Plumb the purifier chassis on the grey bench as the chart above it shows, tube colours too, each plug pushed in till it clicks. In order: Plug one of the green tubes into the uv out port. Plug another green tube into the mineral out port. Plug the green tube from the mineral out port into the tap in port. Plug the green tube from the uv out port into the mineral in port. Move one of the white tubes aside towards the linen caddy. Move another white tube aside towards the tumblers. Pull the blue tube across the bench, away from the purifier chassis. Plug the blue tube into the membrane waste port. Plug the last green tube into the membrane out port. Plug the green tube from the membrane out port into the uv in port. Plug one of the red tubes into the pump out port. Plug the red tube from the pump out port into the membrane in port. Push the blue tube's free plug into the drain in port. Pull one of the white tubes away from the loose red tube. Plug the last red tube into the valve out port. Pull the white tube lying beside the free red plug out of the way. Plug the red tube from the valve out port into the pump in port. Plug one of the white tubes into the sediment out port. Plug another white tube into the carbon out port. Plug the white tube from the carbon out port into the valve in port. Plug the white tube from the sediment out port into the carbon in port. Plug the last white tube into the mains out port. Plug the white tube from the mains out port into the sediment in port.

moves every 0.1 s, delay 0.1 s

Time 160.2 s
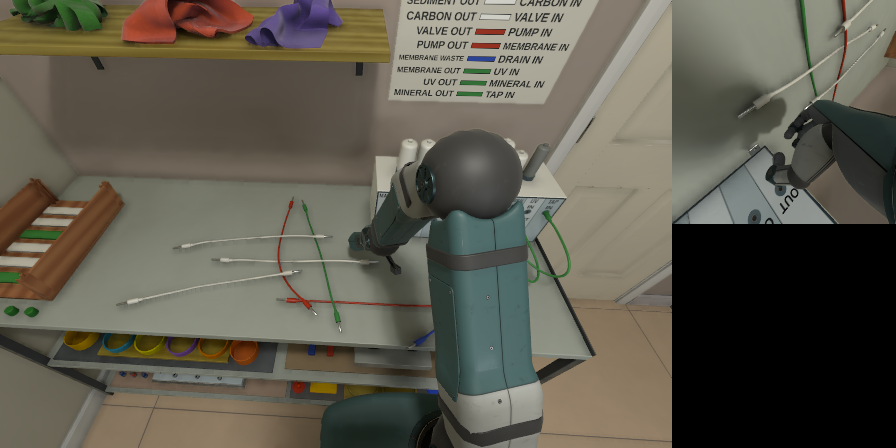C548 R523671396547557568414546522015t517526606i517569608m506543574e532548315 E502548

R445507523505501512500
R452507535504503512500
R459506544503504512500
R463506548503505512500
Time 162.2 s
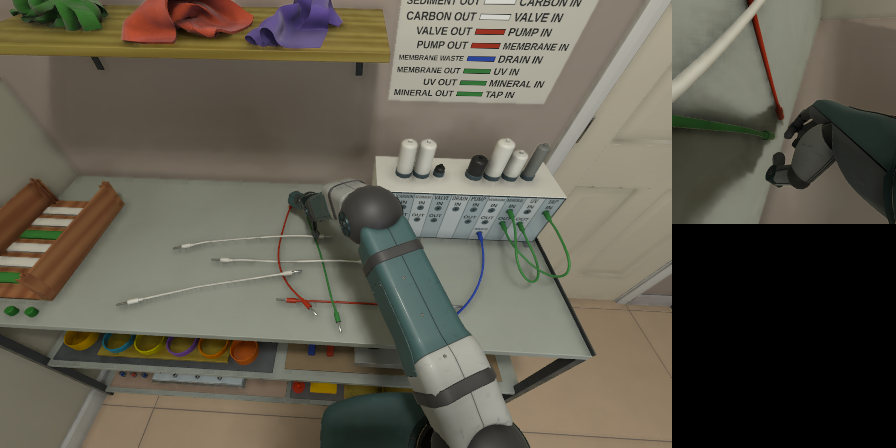C548 R474680443529568568408500540015t517526606i517569608m506543574e512584336 E502548

R496513498494499498500
R497511499496500499500
R500509500499500500500
R507506501501503503500t500503499i501497499m500500499
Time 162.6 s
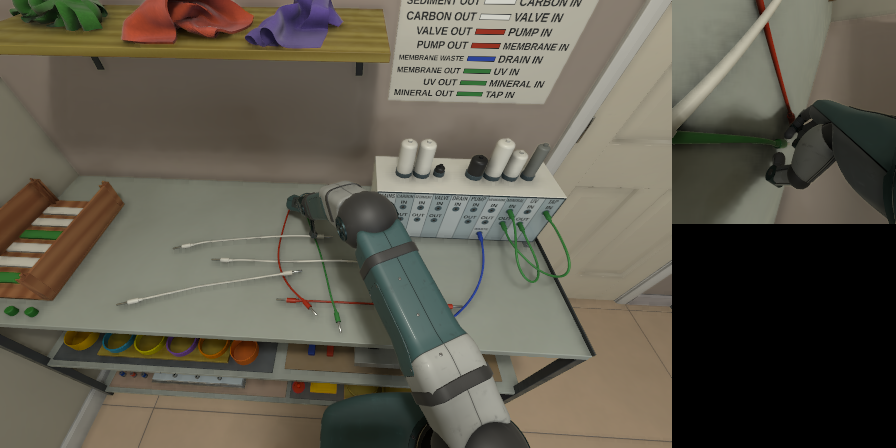C548 R473685442531572562408505539015t517526606i517569608m506543574e511588337 E502548

R515502504503506506500t500504500i500496500m501500500
R522500505502507506500t500505498i501495498m500500499
R527500504500506503500t501510497i502490496m500500497
R529500501497506502500t502516493i503485492
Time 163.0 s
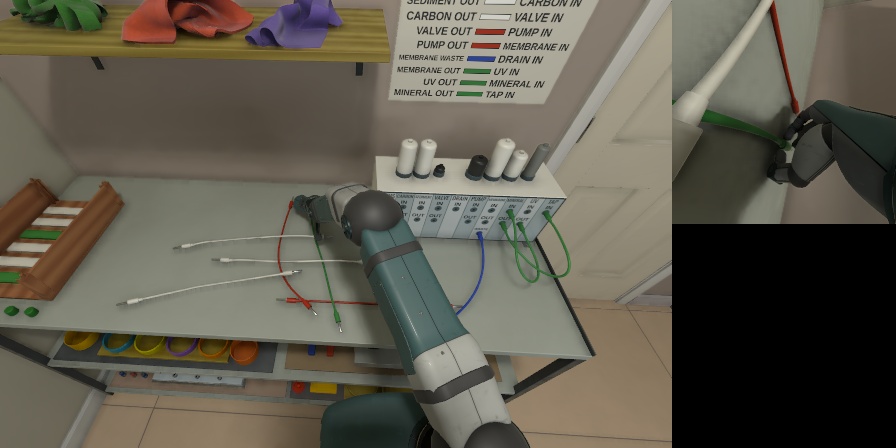C548 R479686444531573562411498546009t517530605i518564607m506543574e513589338 E502548

R530500499496507502500t502519491i503483490m500500497
R530500496494508503500t501515493i502487493m500500497
R531500493493509505500t501514493i502486493m500500497
R528501491492510505500t501511494i501488495m500500497
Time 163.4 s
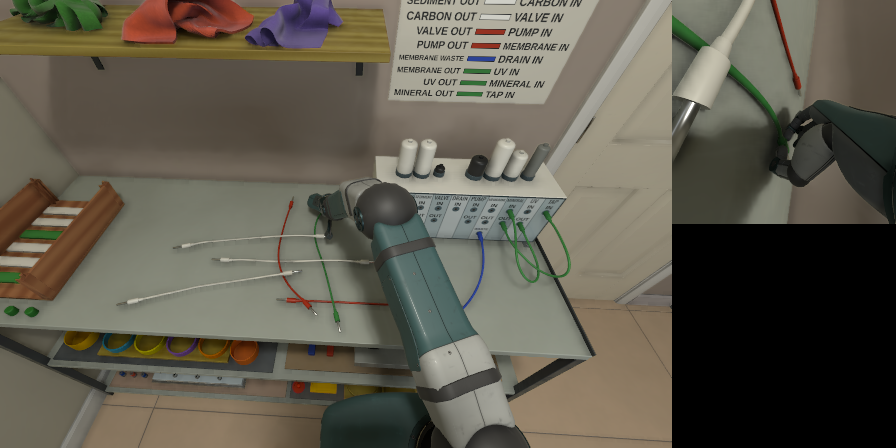C548 R492686443534578553417498555001t518535605i519561605m506543569e518585339 E502548

R523501491492509505500t501507496i502492497
R514501494495506503500t500502499i500497499m500500501
R506501498i499498500m500500507
R502502500t501510495i501491496m500500504
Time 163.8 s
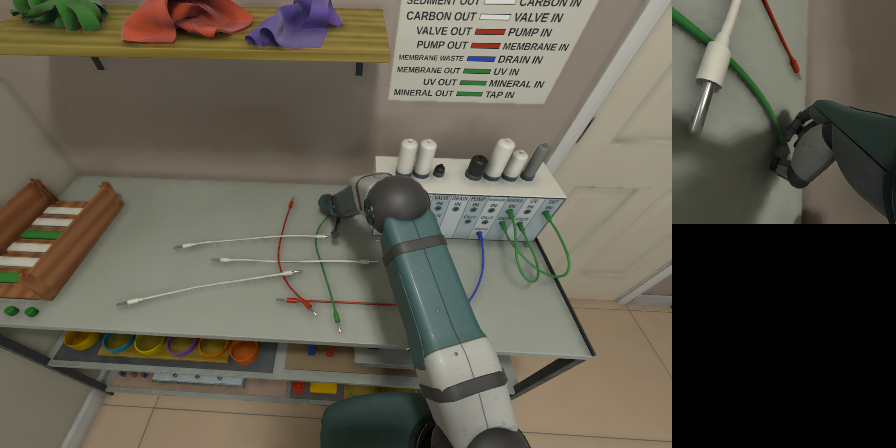C548 R499687439534584543423498564001t518535605i519560606m506543568e522581338 E502548

R501503501500500500500t502518490i503484491m500501499
Rt503521488i504481488m500500497
R500504500m500500497
R500504500i503480487m500500497
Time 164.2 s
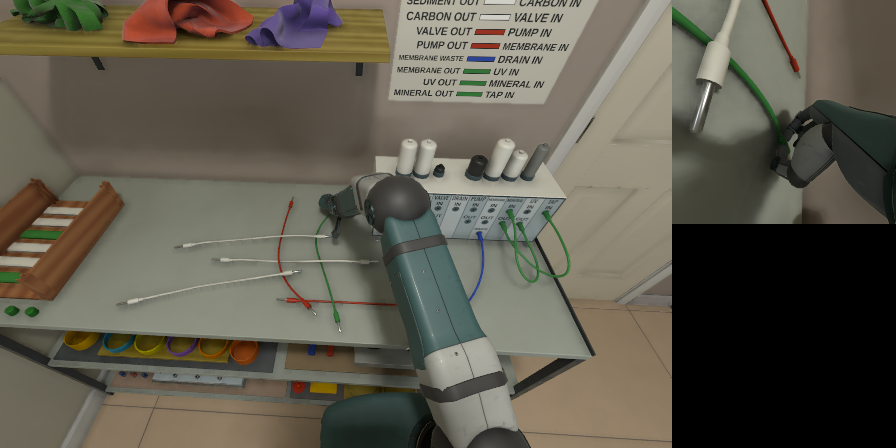C548 R499687439534584543423498564001t518536605i519561607m506544569e522581339 E502548

Rm500500497
Rm500500497
hold
Rm500500497
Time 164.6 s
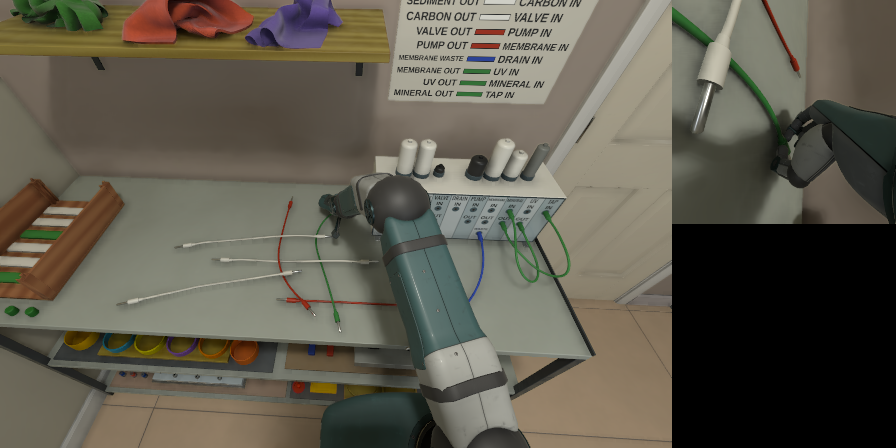C548 R499687439534584543423498564001t518536605i519561607m506544566e522581339 E502548

hold
R501502500
R501492500500499499500m500501499
R502480498501497496500
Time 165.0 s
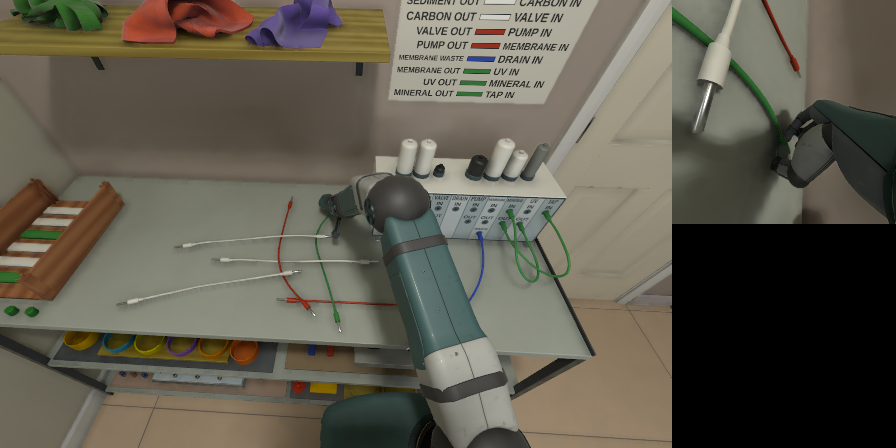C548 R499687439534584543423498564001t518537605i519561607m506544563e522581338 E502548

R503465494503491491500
R506457489504486485500
R508454486505483481500
R510455484506482480500
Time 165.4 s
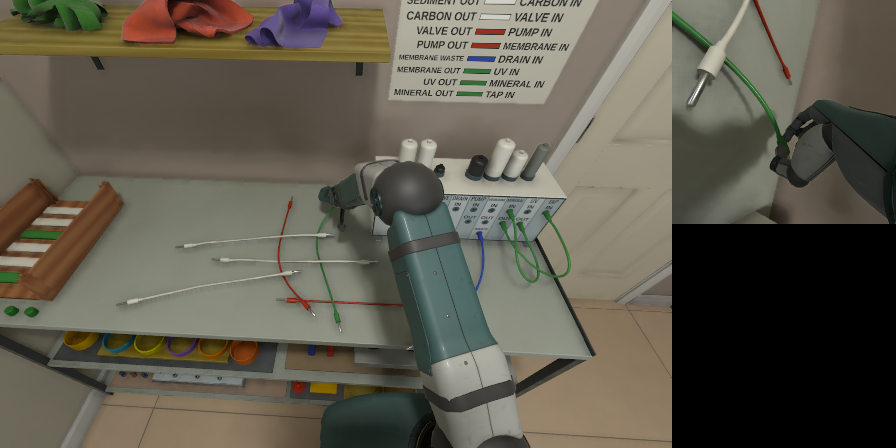C548 R501672436540576552415508552001t519536606i519560607m506544563e524571333 E502548

R512454480507484482500
R514453476507487485500
R516452472507490488500
R517454470508493492500t502521485m500501500
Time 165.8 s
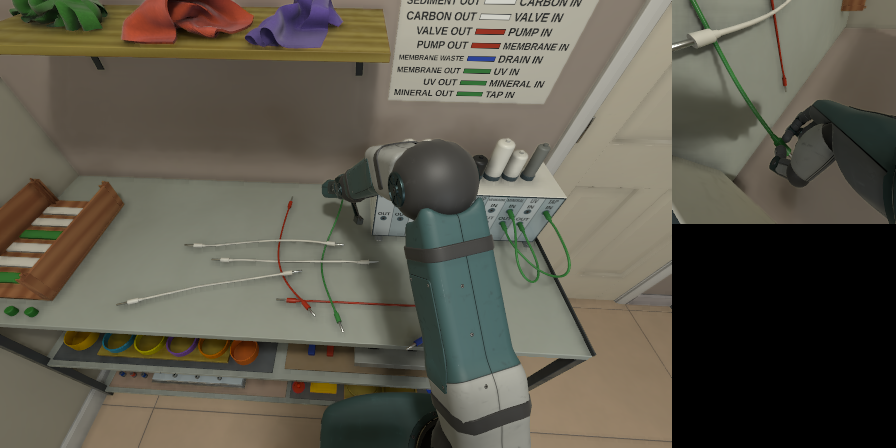C548 R506652428543559568410526535001t519536607i519560607m506544563e527555321 E502548

R519455468508496495500
R522457467508499497500
R528461466507502499500t501522483i503483489
R534468467505505501500
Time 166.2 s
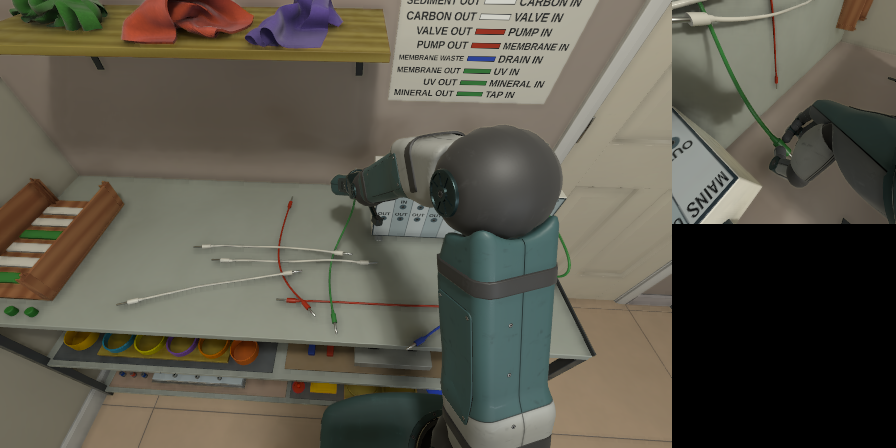C548 R514633414543547577410528533002t519535608i519559606m506545563e532540304 E502548

R542477468502508502500
R548485470500511504500
R552494473499513505500
R554500476498515505500
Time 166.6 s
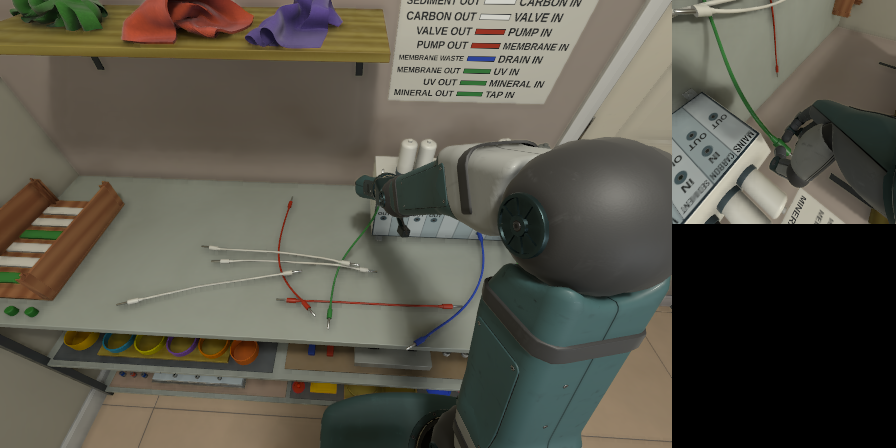C548 R531624400550547573414524544001t519536608i519559606m506545563e539532287 E502548

R556505480496515505500
R556509482494516504500
R556514486492515504500
R557518488490515503500i503483490
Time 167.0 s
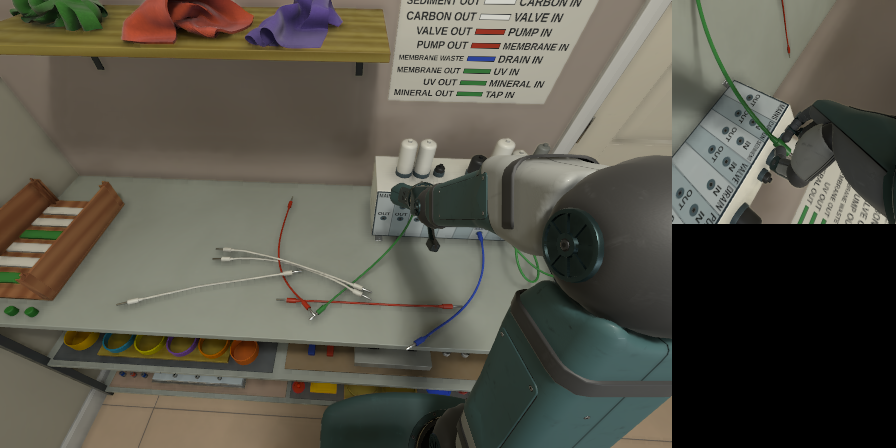C548 R553627391560554558423522560001t519536608i519559606m506545563e543531280 E502548

R557521491489514502500
R557523493489513502500
R556523494488512502500
R555525494487511502500t502522482i504483491
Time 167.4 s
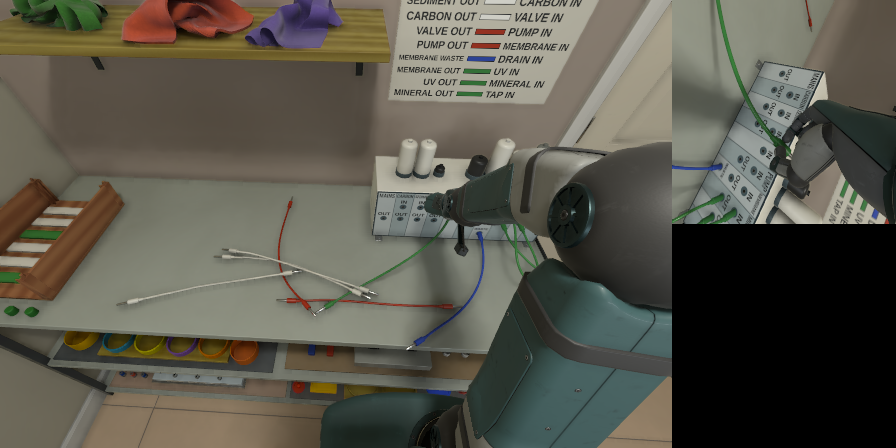C548 R575636387568564537434529569001t519536608i518559606m506545563e547532284 E502548

R553527494485507500500
R551529495482502498500
R546532497479495497500
R539533499477488496500
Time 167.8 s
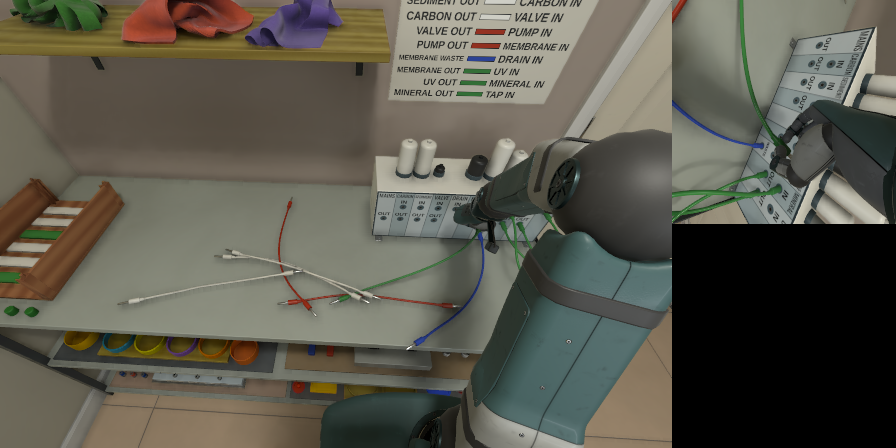C548 R596648384570569517439546565001t519536607i518560608m506545563e554537296 E502548

R532532501478481495500i504481487
R527529502481476495500
R519523503486473493500t501517487i504483488m500500499
R512517505491470492500t500513490i503486491m500500498
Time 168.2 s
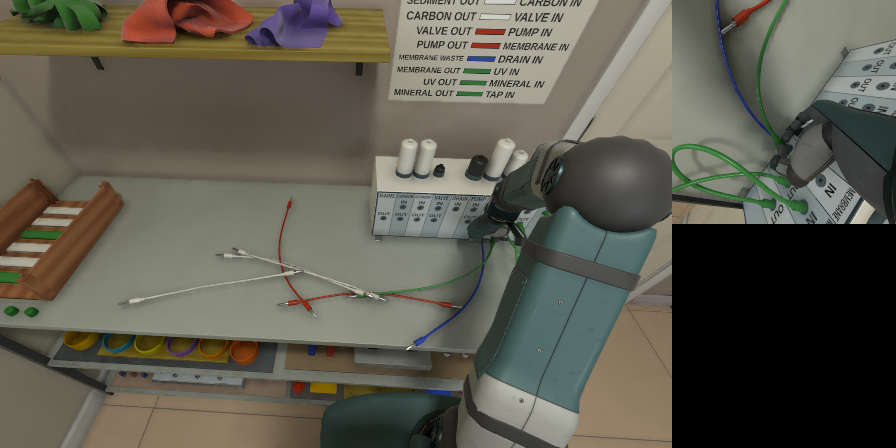C548 R609661385570569516430565529001t519537606i519561609m506545563e564546309 E502548

R507512508495471491500t499509493i501490493
R504509512498476492500t499509494i500491494
R502507515499484495500t500508495m500500501
R501506516500492497500
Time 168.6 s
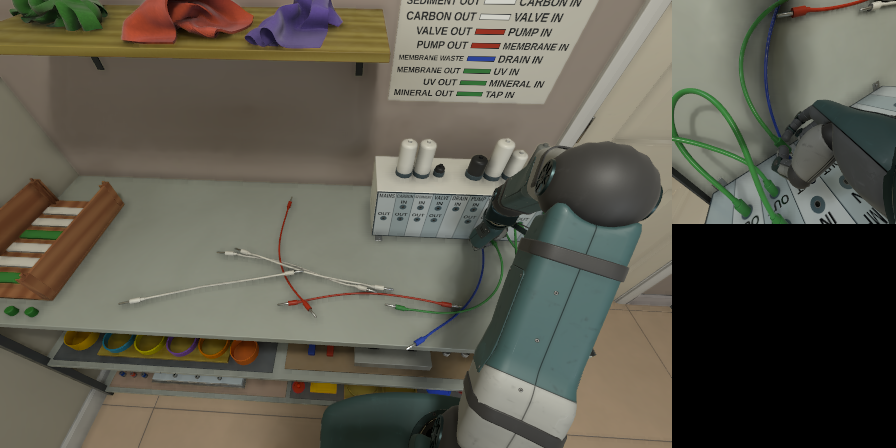C548 R611666390568563538433574498001t517537605i519561608m506545561e566551314 E502548

R501503511
R500501505500499500500
hold
hold
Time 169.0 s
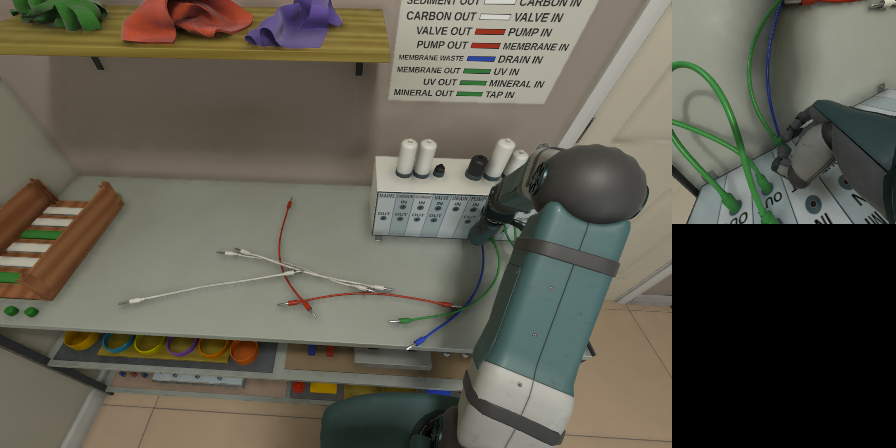C548 R611667394567562541434575495001t517537605i519561608m506545562e567553317 E502548

hold
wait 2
Rt502508496
hold
hold
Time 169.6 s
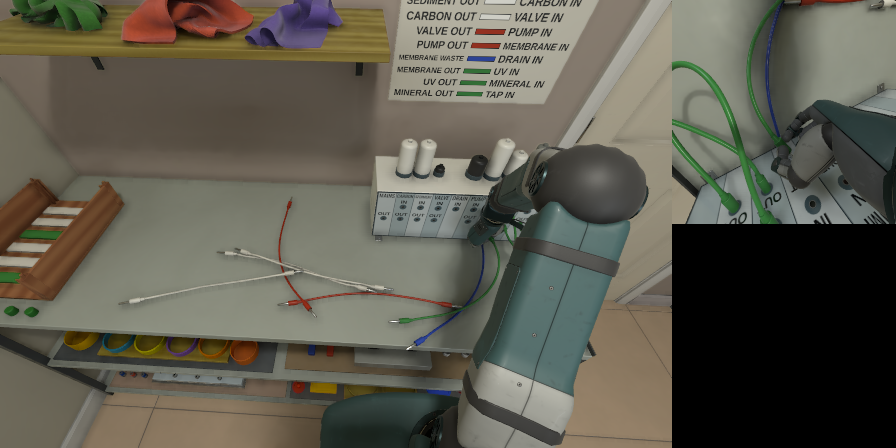C548 R611667394567562541434575495002t517536605i519560608m506545562e567553317 E502548

hold
Rt501510495i501490494
hold
R501500501
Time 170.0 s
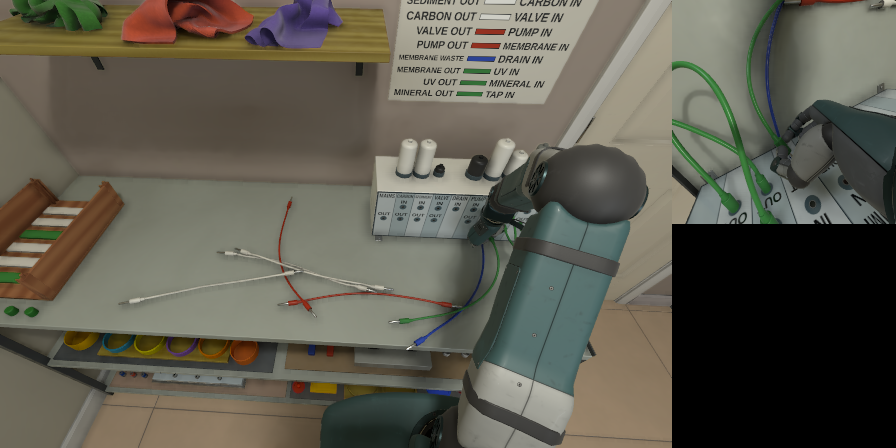C548 R611667394567562541434575495002t518536605i518560608m506545562e567553317 E502548

R504501503
R506502505
R506502505
R504500504
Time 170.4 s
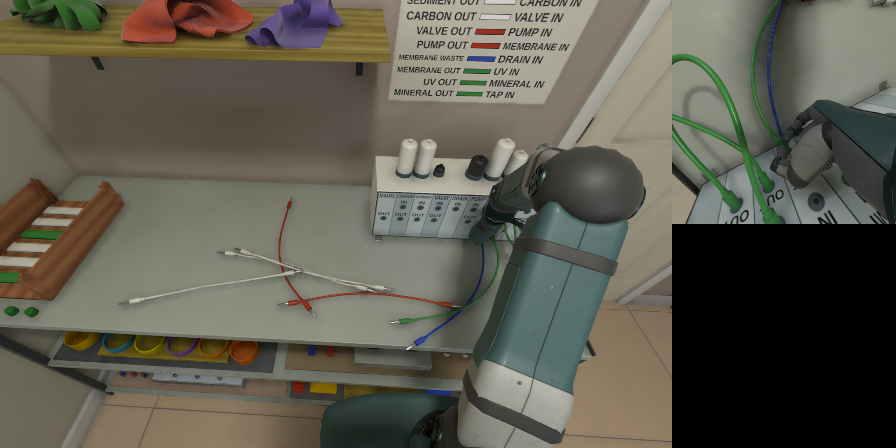C548 R613667395567562541434575494002t518536606i518560608m506545562e568554318 E502548

R502500502
R501500502
hold
R500500502
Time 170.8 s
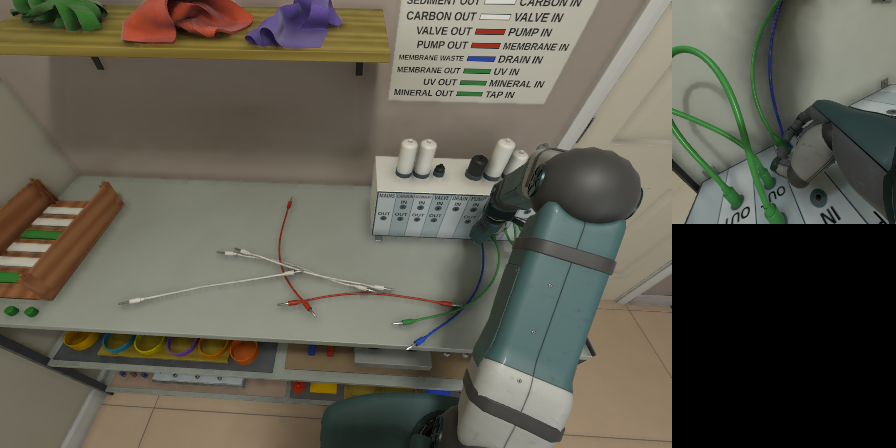C548 R614667396567562541434575495002t518536606i518560608m506545562e568555318 E502548

R500500503
R500499505
R499499505
R498499505i502489493
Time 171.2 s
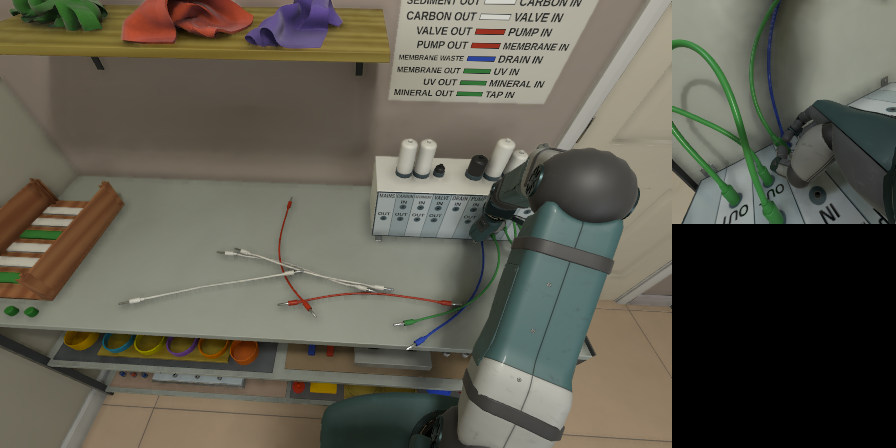C548 R614667398567562541434575495002t518536606i518560608m506545562e568556319 E502548

Rt501510496i502490494
hold
Rt501512494i503488493
Rt500510495i502490495
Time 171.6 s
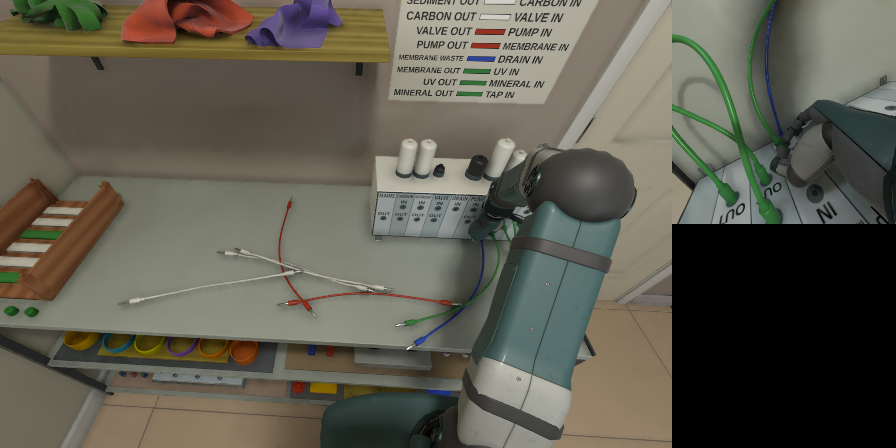C548 R613667399567562541434575495002t518536607i518560607m506545562e568556320 E502548

hold
Rt500511494i500490494
Rt501514492i502488493
Rt501513492i502490495
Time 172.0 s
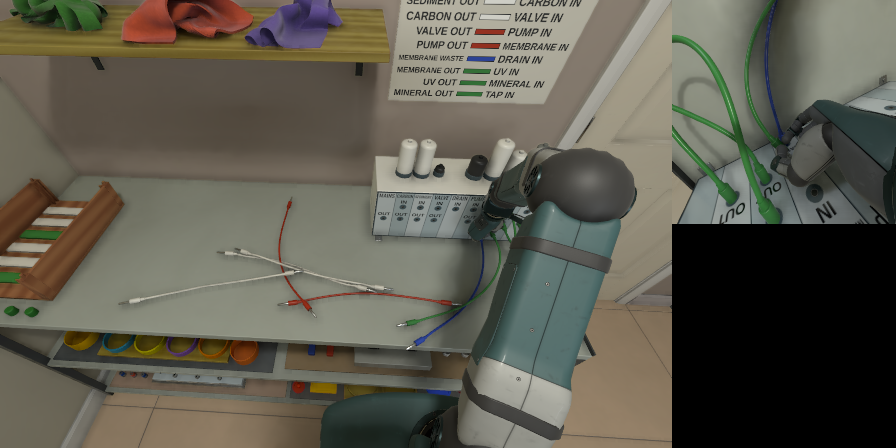C548 R613667399567562541434575495000t518541604i519554604m506545562e568556320 E502548

Rt501510495i501492497m500500501
R500499500500501501500t499499503i499499504m500498512
R499499501497506504500t499500503
R498499501496508505500t499501502i500498502
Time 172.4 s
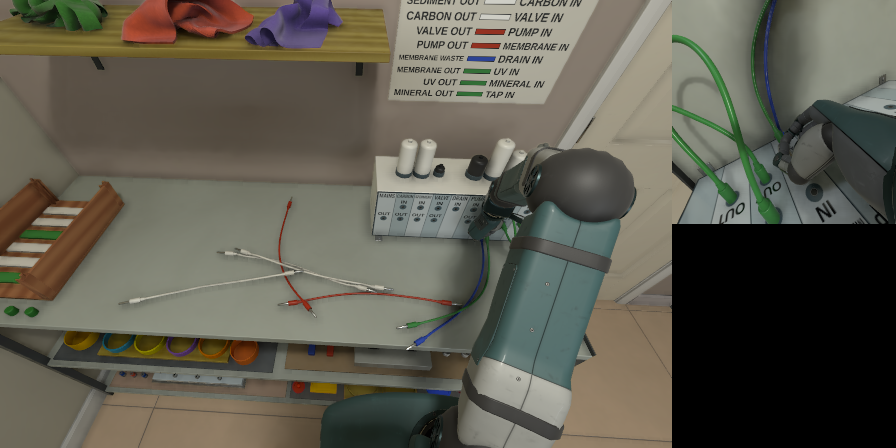C548 R613667399567563540433574495000t518542605i519553607m506543568e568556320 E502548

Rt501507496i501494496m500500502
Rt502514491i502488492m500500497
Rt502510494i502492495
Rt501504498i501496499m500500497
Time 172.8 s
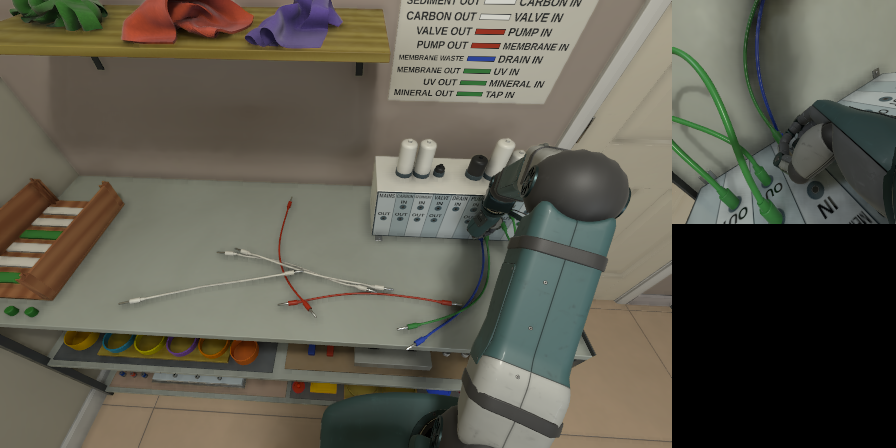C548 R613667399567566534430571497000t518543606i520552607m506543572e568558321 E502548

Rt500501499i499499500m500500497
Rt500500499i498500500m500500497
Rm500500497
Rm500501498
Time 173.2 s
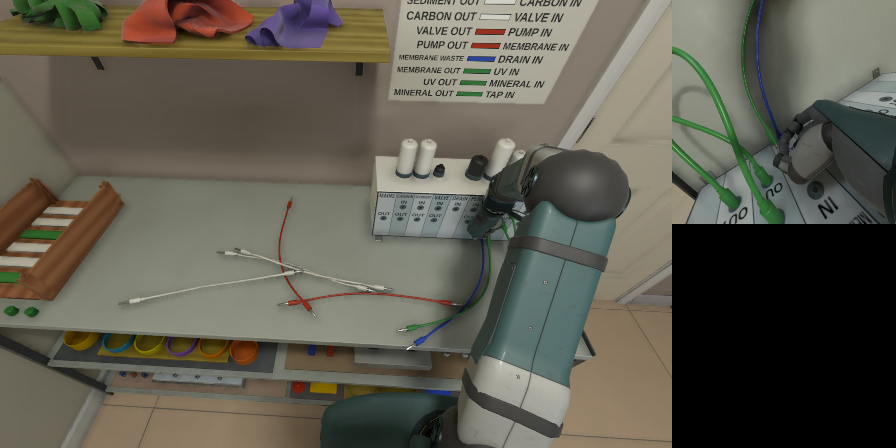C548 R613667399567566534430572497000t517542606i520553608m506543568e568558321 E502548

Rm500501500
hold
Rm500500501
hold
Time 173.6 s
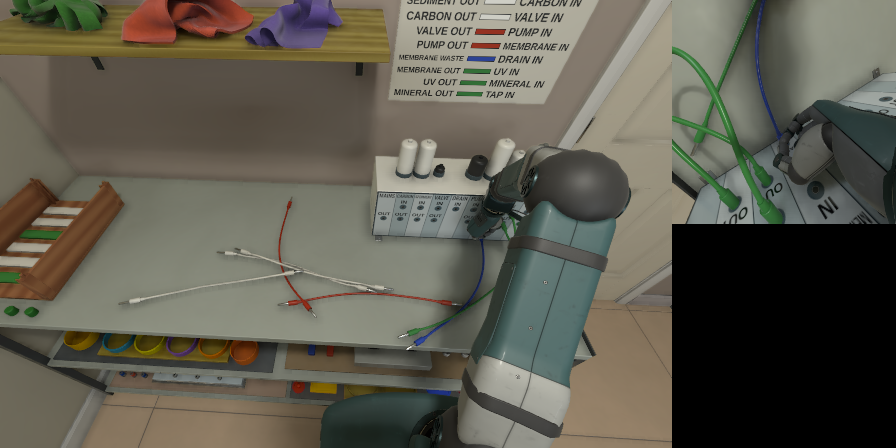C548 R613667399567566534430572497000t517541606i520553608m506544567e568558321 E502548

hold
hold
hold
hold
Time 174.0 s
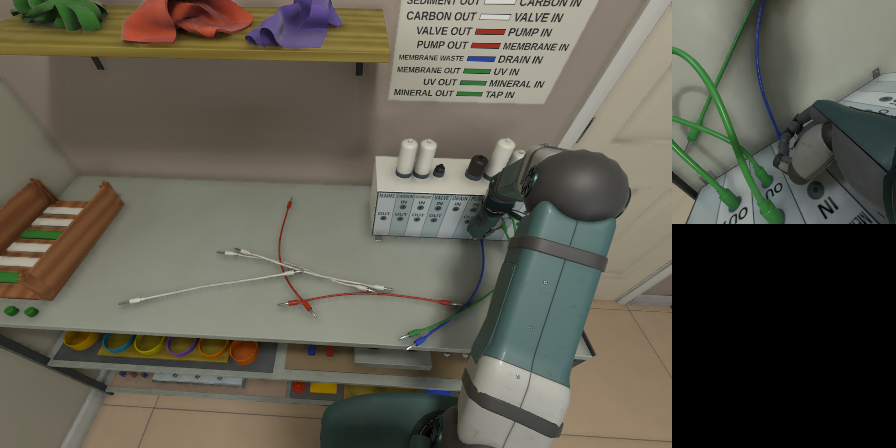C548 R613667399567566534430572497000t517541606i520553608m506544568e568558321 E502548

hold
hold
R494493495501501500500
R487488489503503500500t500498500i500503500m500500502
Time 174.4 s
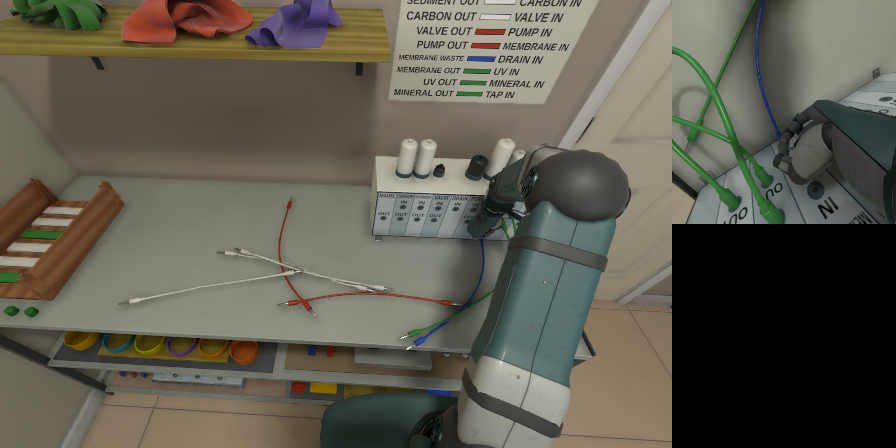C548 R613667398567566534430571497000t517541606i520553608m506544568e568558321 E502548

R484491480508511501500t500491500i499509500m500500504
R486500473513520503500t500486501i499514500m500500506
R490507470516526504500t500486502i498512500
R493511471518527505500m500500503
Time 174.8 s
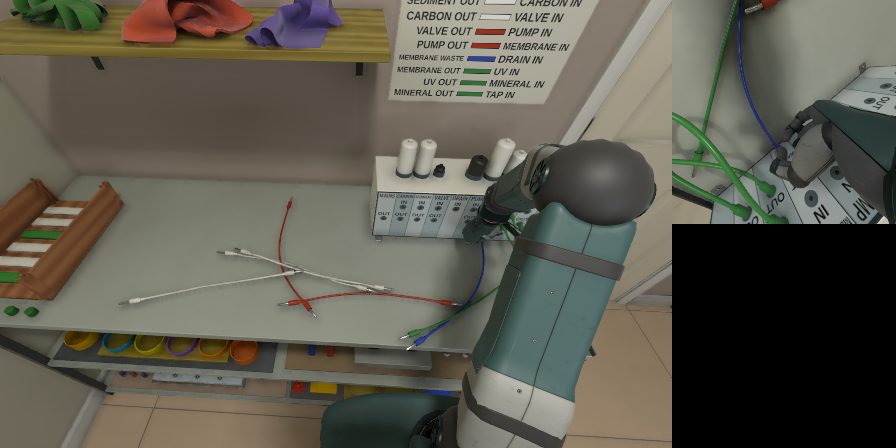C548 R607665389572564529430569521007t517532607i519564608m506544572e565550314 E502548

R496513473518527506500t500497499
R500514475519527507500i499500500
R504515477519527508500t500501499
R508515478519526509500
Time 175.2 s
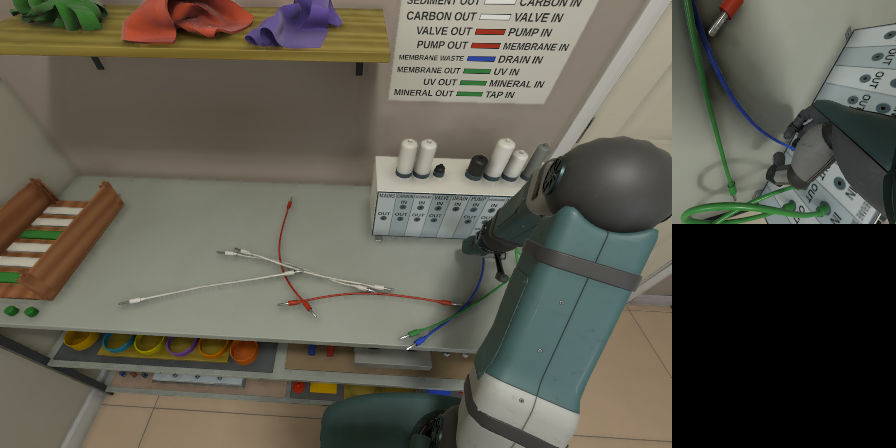C548 R606670378574565517442550564014t517526606i517568608m506544574e564546309 E502548

R512515480519525509500i500499500
R515515482520524509500
R516513484518522508500
R515511486516519507500
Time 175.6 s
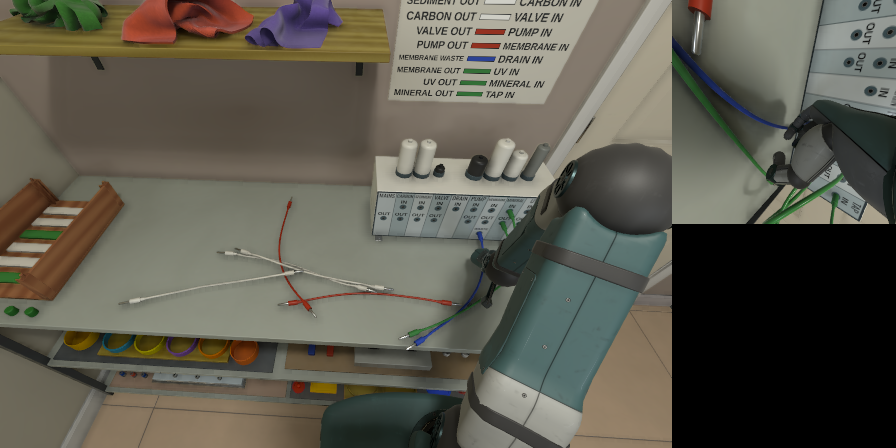C548 R611677369570571509466522591013t517527606i517567608m506544574e569548310 E502548

R512508490513514505500
R509506493509509503500
R506504496505505502500
hold
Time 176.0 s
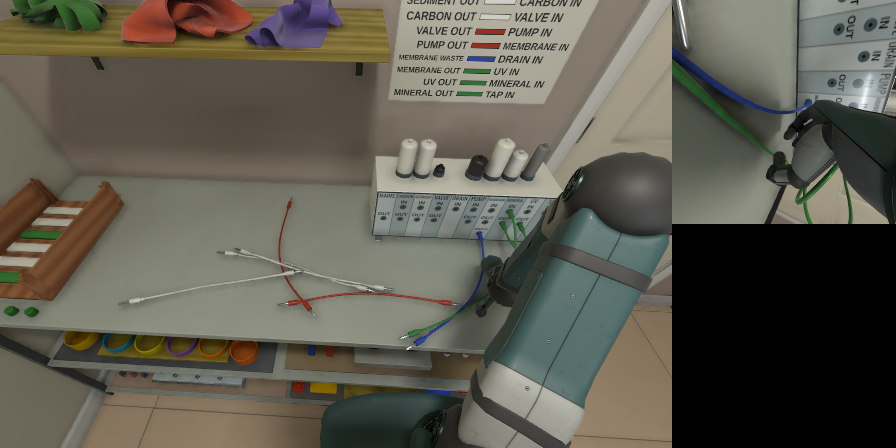C548 R615680365567574509482504598013t517527606i517567608m506544574e574552312 E502548

hold
R500500500500500500500
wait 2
R505506499500501500500t500501500i500499500
R509512499500502500500t500503499i500496499m500500498
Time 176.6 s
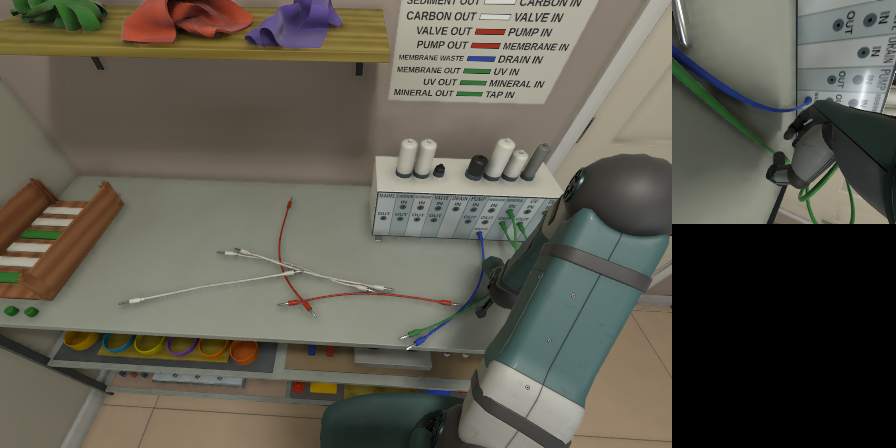C548 R616680365566574509483503599013t517527606i517567608m506544574e575553312 E502548

R508515500t500501500i500499500m500499500
R505513501m500500501
R502509500m500500501
R501505500
